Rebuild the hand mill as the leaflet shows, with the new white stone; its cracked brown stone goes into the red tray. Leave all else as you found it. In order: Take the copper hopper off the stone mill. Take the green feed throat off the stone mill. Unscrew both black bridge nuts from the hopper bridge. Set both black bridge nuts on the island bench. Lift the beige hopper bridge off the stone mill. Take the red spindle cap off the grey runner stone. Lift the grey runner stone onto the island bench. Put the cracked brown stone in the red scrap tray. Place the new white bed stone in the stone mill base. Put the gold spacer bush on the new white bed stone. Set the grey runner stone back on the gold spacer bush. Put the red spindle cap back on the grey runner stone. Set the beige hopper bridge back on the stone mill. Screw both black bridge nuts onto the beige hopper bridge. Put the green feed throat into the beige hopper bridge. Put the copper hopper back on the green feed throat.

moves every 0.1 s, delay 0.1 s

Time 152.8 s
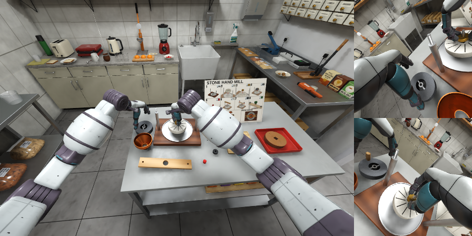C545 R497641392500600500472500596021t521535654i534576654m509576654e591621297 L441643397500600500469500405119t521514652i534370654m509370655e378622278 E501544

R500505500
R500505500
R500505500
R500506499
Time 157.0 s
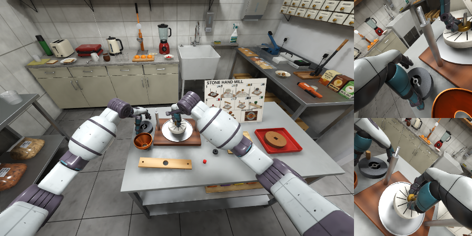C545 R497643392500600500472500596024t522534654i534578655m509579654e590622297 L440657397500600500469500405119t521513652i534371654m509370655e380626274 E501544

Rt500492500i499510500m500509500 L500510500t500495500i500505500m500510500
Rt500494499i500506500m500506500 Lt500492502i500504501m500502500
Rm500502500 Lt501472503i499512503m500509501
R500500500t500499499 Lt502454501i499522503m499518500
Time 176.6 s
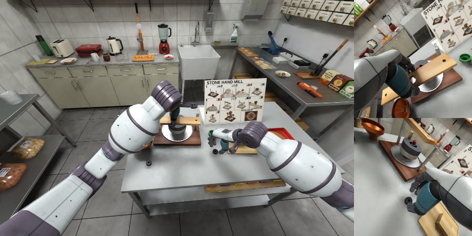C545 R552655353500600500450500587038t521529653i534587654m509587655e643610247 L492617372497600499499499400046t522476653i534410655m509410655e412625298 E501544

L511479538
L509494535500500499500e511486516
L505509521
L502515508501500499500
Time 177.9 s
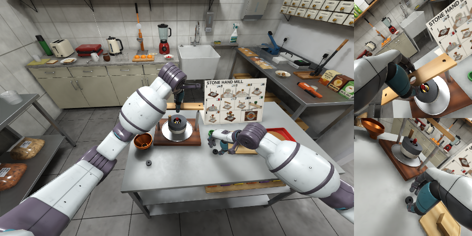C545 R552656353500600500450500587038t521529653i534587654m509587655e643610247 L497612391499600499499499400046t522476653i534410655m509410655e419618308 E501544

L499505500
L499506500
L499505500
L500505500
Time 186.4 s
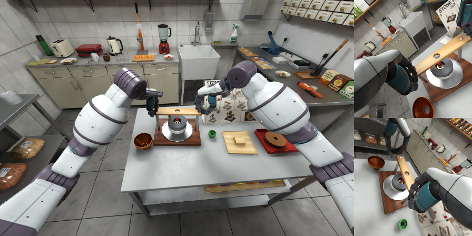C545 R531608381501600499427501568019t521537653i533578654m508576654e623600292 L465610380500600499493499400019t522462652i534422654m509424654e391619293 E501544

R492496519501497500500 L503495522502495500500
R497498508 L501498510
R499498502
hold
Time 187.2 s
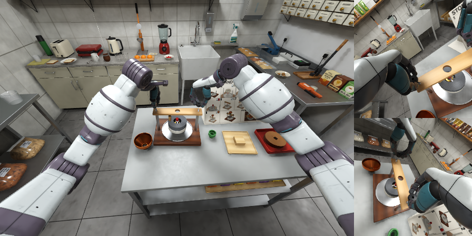C545 R527606391500600500423500564019t521537653i533578654m508576654e616599300 L466608391500600500500500400019t522462652i534422654m509424654e396616299 E501544

hold
R500501500 L500501499
R502507501 L500507500
R504513503 L500513501
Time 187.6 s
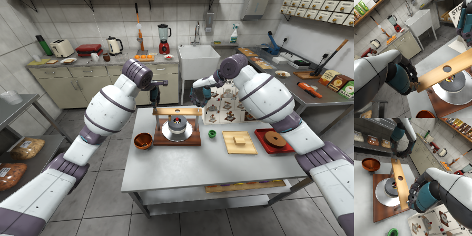C545 R527606391500600500423500564019t521537653i533578654m508576654e616599300 L466608391500600500500500400019t522462652i534422654m509424654e396617299 E501544

R503516502t500517495i499491498m500493498 L500514501
R501514501 L500511501
R499509502 L499508501
R498505503 L498505502
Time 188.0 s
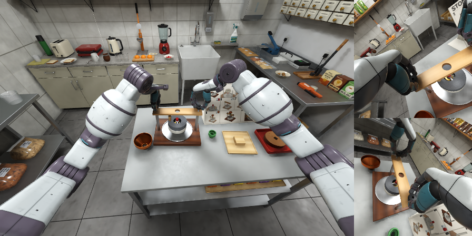C545 R528612391500600500423500564019t521538653i534578655m509576655e617601298 L466613391500600500500500400019t522462652i534422654m509424654e396619297 E501544

R500502499 L498505499
R501502496 L500504496
R502501500 L502503499i498508497
R503501504 L503501503
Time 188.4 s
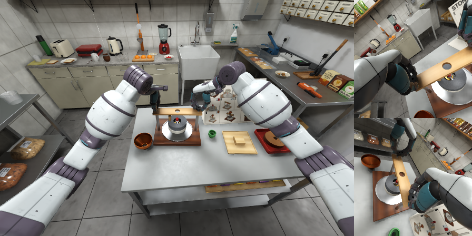C545 R528613391500600500423500564019t520538653i534578655m509576655e617602297 L466613391500600501500501400019t522462652i534422654m509424654e396619296 E501544

R500500502 L499497502
R498501500 L496499499m500505498
R501502499 L500502499
R504503499 L504504499
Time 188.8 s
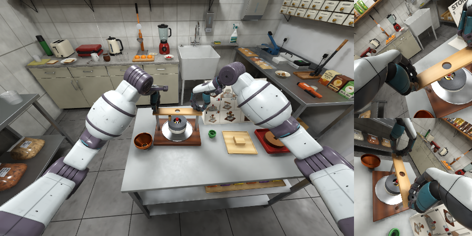C544 R528613392500600500423500564019t521538653i534578655m509576655e617602297 L466613391500600501500501400019t522463653i534423654m509425654e396619297 E501544

R503505500 L503504500
R501507501500501500500 L500504501500501500500
R501506501499508500500 L499504501500508500500
R501504501499515499500 L499504502500515500500
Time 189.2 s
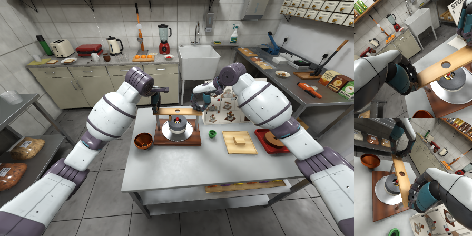C544 R528614392500600501424499565019t521538653i534578655m509576655e617602297 L467615391500600500499500400019t521463653i534423654m509424654e396620296 E501544

R501504501499518499500 L499503502500518500500
R501504500500519499500t502516496 L500503502499519500500
R501503500500519499500 L500502502499519500500
R501503501500519499500 L500502502500518500500
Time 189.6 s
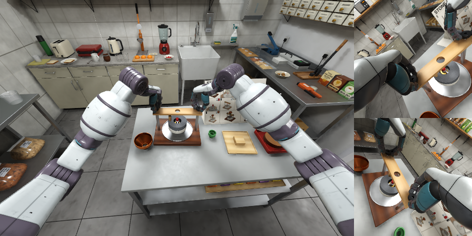C544 R528614392500600500442499581019t521538653i534578655m509576655e617604296 L467615392500600500475500403019t522462653i534422654m509424654e391618295 E501544

R501503501499519499500 L500501502500518499500
R501503500499517500500 L499501501500517499500
R501503500500511499500 L500501502500511500500
R501503500500504499500
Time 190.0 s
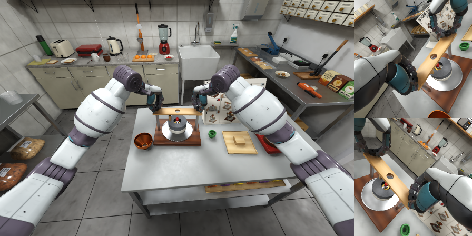C544 R528614392499600500466500594019t521538653i534578655m509576655e614607296 L466615391500600500450500413019t522462653i534422654m509424654e387615295 E501544

L500501501
hold
Rt501512497i499493498m500495498 Lt499488497i499506499m500504499
R501504501t500504499i499498499m500498499 L500502501t500496499i500502500m500501500
Rt500499500i500501500m500501500 Lt500501500i500500499m500499500
Li500499500
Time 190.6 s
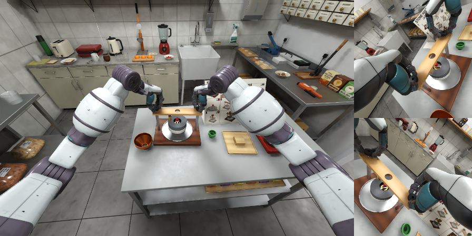C544 R528614392500600500469499595020t521537653i534578655m509576655e614607296 L466615392500600500447500415020t523463653i534422654m509424654e387615295 E501544

R501503500i500501500m500501500 Lt500501500m500499500
Rt500499500i500501500m500501500 L500501501i500499500m500499500
Rt500497500i500503500m500503500 Lt500502500i500497500m500497500
Rt500493500i500506500m500508500 Lt499505500i500493500m500492500
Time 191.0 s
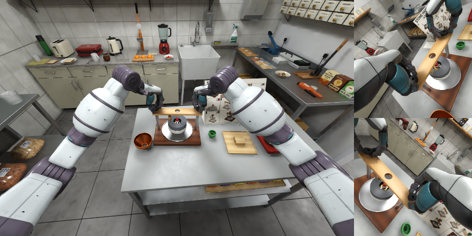C545 R528614391500600500469500595023t521536653i534581655m509578655e614607296 L466615391500600500447500415023t523465653i534420654m509423654e387615294 E501544

R498501501i499506500m500508500 L500500502t499506500m500492500
R488500507t500497500i499503500 L499500512t499503500i500497500
R478500514 L499500522
R479501520 L504501526
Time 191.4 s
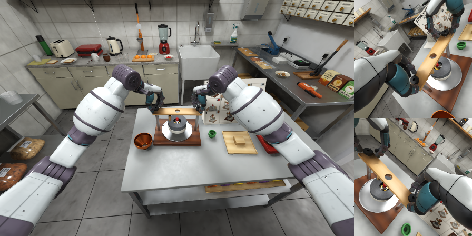C544 R526614393500600500469500595037t521529653i533587655m509586655e612607298 L466615394500600500447500415037t522471653i534414654m509415654e387614296 E501544

R488501525 L511502524t500494500
R502501526t499507499 L520501516t502492500
R514501521t498507499 L526500505t504492500
R522500509 L522500491t505494499
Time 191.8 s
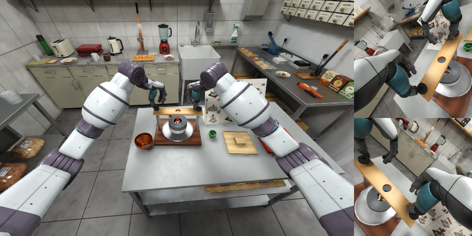C544 R520614400500600499469501595039t523527654i533587655m509586655e605606304 L469615402500600500447500415040t518474654i534414654m509414654e394612302 E501544

R524500495t498501500 L514500479t506498500
R518499483t499498500 L500499475t503501500
R508499476t499495501 L488500477500500499500t502504501
R496501477t501494501 L480501487t498506501
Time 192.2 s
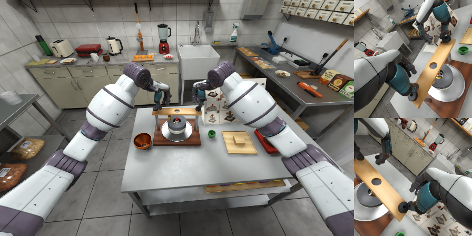C545 R529614401500600500469500595031t520535652i533587655m509586655e609605300 L475615396499600500447500415030t524464653i534414654m509414654e394614300 E501544

R487502482t503494501 L476502497t496507501
R479501492t505495501 L479502510t493507500
R476501503t506499501 L484501520t491503500
R480501515t506502500 L496501525t491498499
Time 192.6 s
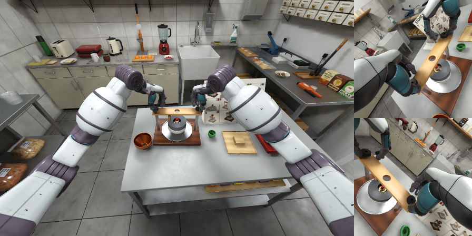C544 R525614394500600500469500595041t518525653i533587655m509586655e610607299 L467615394500600500447500415040t527475654i534414654m509414654e388614297 E501544

R489501524t504506500 L509501524t494494499
R502501525t501508499 L520501516t499493499
R513501520t499506499 L525500505t501494499
R521499508t497503499 L521500491t503496500
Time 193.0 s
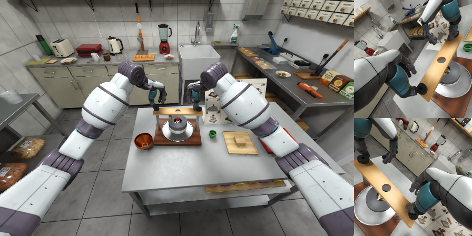C545 R521615401500600499469501595037t526529654i533587655m509586655e605606303 L470616402500600500447500415038t516472653i534414654m509414654e394612301 E501544

R522499495t496500500 L514499480t506498501
R517499484t497498500 L501500475t507502501
R509500477t497494501e518502486 L489501476t506506502
R498501475t500491502 L479501485t503510502
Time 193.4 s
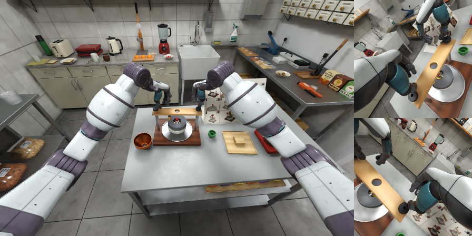C545 R528614402500600500469500595029t521538652i533587655m509586655e609605300 L475615397500600500447500415027t521461652i534414654m509414654e394614300 E501544

R487501479t502491502 L475501496t498511502
R478500491t504494501 L478501509t495509501
R475500503t505498501 L484501520t493505500
R481501516t504501500 L497501525t492500499
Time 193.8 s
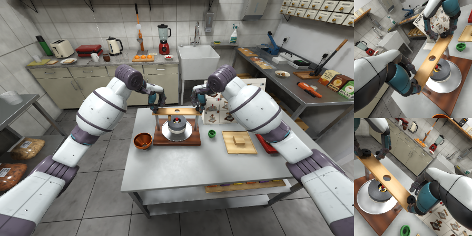C544 R525614394500600500469500595040t519526654i533587655m509586655e611607299 L468615394500600500447500415040t527475654i534414654m509414654e388615297 E501544

R490501524t503504500 L510501524t494495499
R503501524t500505499 L520501516t497493499
R513501519t498507499 L525500505t501491499
R521500508t495505499 L521499491t505492499
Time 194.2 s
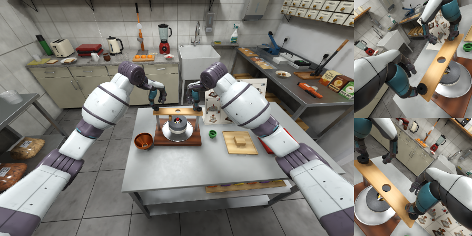C545 R521614401500600499469501595040t527527654i533587655m509586655e605606303 L470616402500600499447500415042t515476653i534414654m509414654e394612301 E501544

R523500495t495501499 L514500480t508495500
R519500484 L502500475t508501501
R511500478t497495501 L490501476t506506502
R503500483t499492502 L480501485t503509502
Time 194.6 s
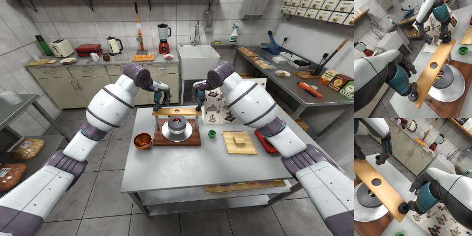C545 R529614401500600500469500595030t520536652i533587655m509586655e609605300 L475615396500600500447500415027t522462651i534414654m509414654e394614300 E501544

Rt501493501 L475501496t499510502
R498500500t502496501 L478501510t496508501
Rt503498500 L484501519t493505501
Rt504499500 L492501515t492499500
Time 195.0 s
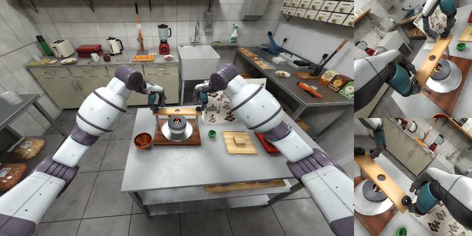C544 R530614398500600500469500595038t518528653i533587655m509586655e612606298 L468616394500600500447500415040t528475654i534414654m509414654e389614297 E501544

Rt505501500 Lt494495499
Lt497494499
Rt504503500 Lt499495499
Rt504503500 Lt501495499
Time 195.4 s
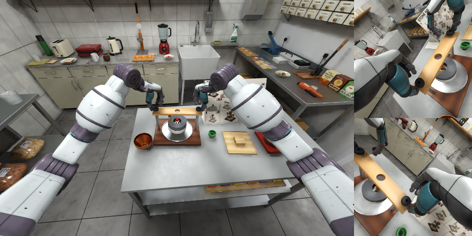C545 R530614397500600500469500595039t520527653i533587655m509586655e612606298 L465616397500600500447500415039t518474654i534414654m509414654e388613297 E501544

Lt502495499
R495500496t505503500 L503501505t503496500
R489500488t505504500 L509501514
R482501488t506504500 L516501516t504496500
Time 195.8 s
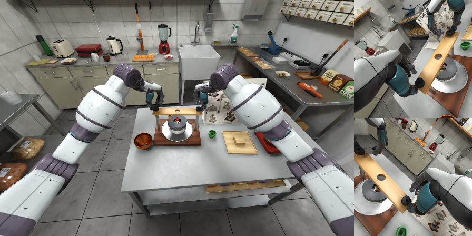C545 R530614397500600500469500595039t519527653i533587655m509586655e612606298 L466616398500600500447500415037t518471653i534414654m509414654e389613298 E501544

R477501497t507505500 L523501510
R479501509t506508499 L522501498t507496500
R485500519t503509499 L517502486t507500500
R496499523t500509499 L506502479t505503501
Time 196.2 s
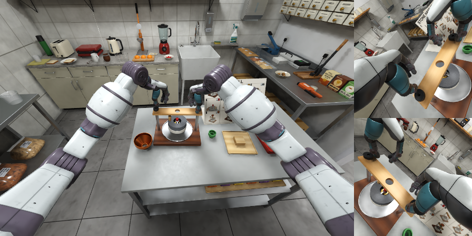C545 R522615395500600500469500595041t526526654i533587655m509586655e607607300 L473616402500600500447500415030t520465652i534414654m509414654e395613302 E501544

R506500522t497507499 L494501477t503505501
R515500514t496502499e507493500 L484501481t500507501
R520500502t496499500 L478500491t496508501
R520499490t497496501 L477500503t494508501
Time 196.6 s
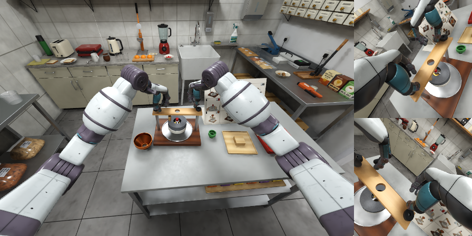C545 R523615404500600499469501595031t525535653i533587655m509586655e605605303 L473616393500600500447501415031t528465653i534414654m509414654e391615297 E501544

R513502481t498493501 L480501515t492505500
R503502478t499490502 L489501523t491500499
R492503478t502488502 L503500526t493496499
R483502484t505490502 L516500521t496493499
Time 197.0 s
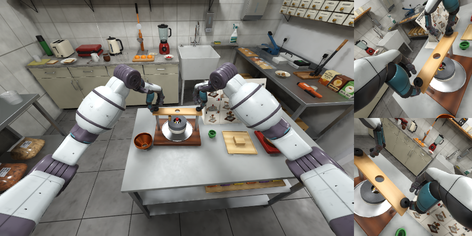C544 R530614398500600500469500595031t516535652i533587655m509586655e612606298 L466617398500600500447500415043t522478654i534414654m509414654e389614297 E501544

R477500495t508495501 L524499510t500492500
R478500508t507500500 L525499497t505489500
R484500519t506505499 L521500485t510486500
R495500523t503508499 L510502476t510495500
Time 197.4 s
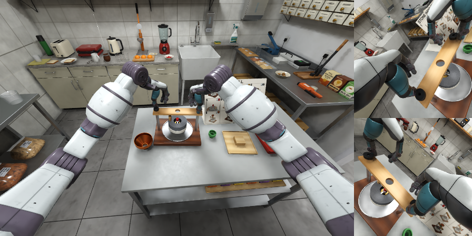C544 R522615396500600500469500595046t522520654i533587655m509586655e608607300 L474616403500600500447500415035t513470653i534414654m509414654e396612303 E501544

R506500522t499510499 L495502474t508502500
R515500514t495509499 L483500480t504504500
R522500503t492505499 L476500491t501507501
R522501491t492500500 L475501504t497508501
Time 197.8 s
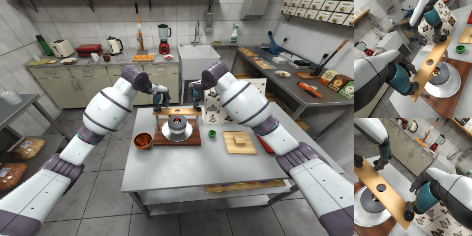C545 R523615404500600500469500595034t528532653i533587655m509586655e605605304 L473616393500600501447501415028t527463652i534414654m509414654e392615297 E501544

R516502482t492495501 L480501517t493507501
R508503482t495491502 L490501524t491502500
R501503489t499489502 L504500527t492496500
Rt502491501 L516499522t496493499
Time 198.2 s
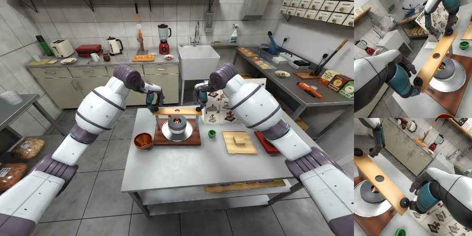C544 R530615399500600500469500595031t517536652i533587655m509586655e612606299 L465617398500600500447500415043t523477654i534414654m509414654e389614297 E501544

Rt504493501 L525499512t499491499
Rt505495501 L526500497t504489499
Rt506497501 L523499483t511482499
Rt506499500 L515498476t520479500
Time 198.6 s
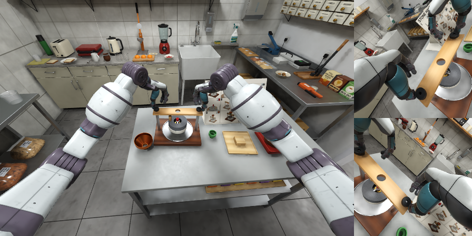C545 R530615398500600500469500595040t517527653i533587655m509586655e613606297 L472617402499600499447499415049t504484652i534414654m509414654e395613302 E501544

Rt507501500 L505497472t528479501
Rt507503500 L491501474t525495502
Rt505503500 L474502482t514506502
Rt503503500 L472501492500494500500t506508502
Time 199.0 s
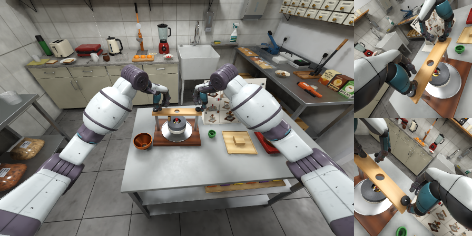C545 R530615398500600500469500595040t522526653i533587655m509586655e611606297 L473617393500600500446500416022t526457651i534414654m509414654e390615297 E501544

Rt501503500 L483501499499484500500t499510502
Rt502504500 L495502502499477500500t497509502
L502500501500476500500t495507501
Rt504507499 L502501500500476501500t491502500i500502500m500502500
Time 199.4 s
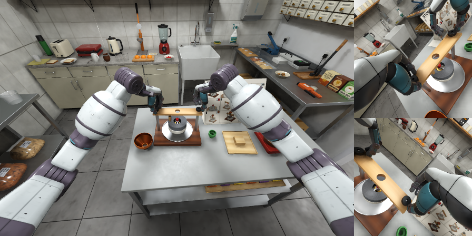C545 R530615398500600500469500595041t520525654i533587655m509586655e613606298 L466617391500600500465500406032t532466653i534414654m509414654e389617294 E501544

Rt504507499 L500500500500476501500t491500500i500505501m500506501
Rt503507499 L499500500500476500500i500508501m500509501
L499501500500476501500m500506500
Rt504507499 L500501500500481501500t499492499i499502499m500501499
